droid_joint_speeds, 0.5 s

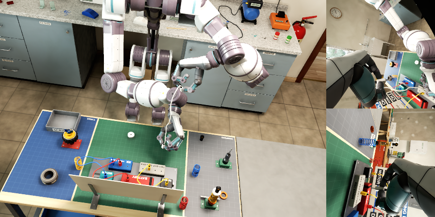R joints 40 -1 -55 99 -33 -79 -12, 685 144 141, 63 -58 -51, 69 72 3, 0, tips 24 42 133, 28 70 136, 9 54 85. L joints 71 45 -27 108 105 -90 -75, 630 178 477, 50 -28 -82, 49 87 0, 1, tips 25 -41 134, 27 -70 136, 8 -55 84. Torso joints 549. Base. Camera 1475 116 1293, -67 0 -74, -10 99 10

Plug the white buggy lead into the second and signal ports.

[0.19, -0.02, -0.10, -0.41, -0.21, 0.05, 0.51, 1.00, 0.000, 0.012, -0.004, 0.001, -0.009, -0.005, 0.000, 0.002, -0.008, -0.34, -0.05, 0.08, -0.04, -0.13, 0.29, -0.53, 1.00, 0.001, -0.005, -0.003, 0.001, 0.004, -0.001, 0.000, 0.000, -0.008, -0.001, 0.000, 0.000, 0.000]
